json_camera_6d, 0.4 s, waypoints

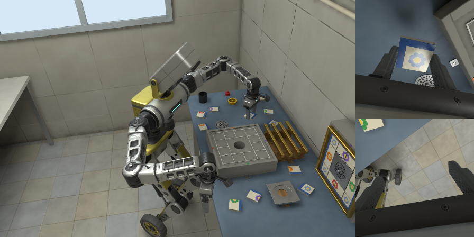R 127 328 1208, 8 79 61, -23 61 -76, 110. L 430 -26 1713, 8 78 61, -66 50 -56, 55. Base. Camera 1161, -8 -79 -61
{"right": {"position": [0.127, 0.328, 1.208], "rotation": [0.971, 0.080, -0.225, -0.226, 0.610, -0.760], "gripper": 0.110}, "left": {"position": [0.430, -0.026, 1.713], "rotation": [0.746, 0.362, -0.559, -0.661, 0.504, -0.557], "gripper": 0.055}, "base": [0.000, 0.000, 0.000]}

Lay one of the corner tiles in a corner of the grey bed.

{"right": {"position": [0.127, 0.328, 1.208], "rotation": [0.971, 0.080, -0.225, -0.226, 0.610, -0.760], "gripper": 0.110}, "left": {"position": [0.418, 0.003, 1.657], "rotation": [0.959, 0.114, -0.258, -0.273, 0.608, -0.746], "gripper": 0.045}, "base": [0.000, 0.000, 0.000]}
